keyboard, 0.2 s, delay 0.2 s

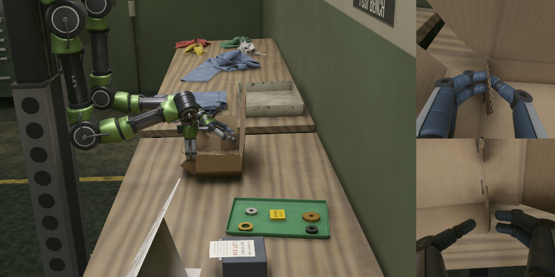R -89 743 1792, 4 100 0, -3 0 -100, 30, tips 0 -24 129, 12 23 130, -12 23 130. L 62 761 2032, 81 58 -4, -4 0 -100, 0, tips 0 9 145, 12 -5 137, -12 -3 137. Base. Camera 819, -2 35 94, 100 5 0

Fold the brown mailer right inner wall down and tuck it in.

R> x16 thumb 0 7 6 index 0 -8 3 middle 0 -8 3
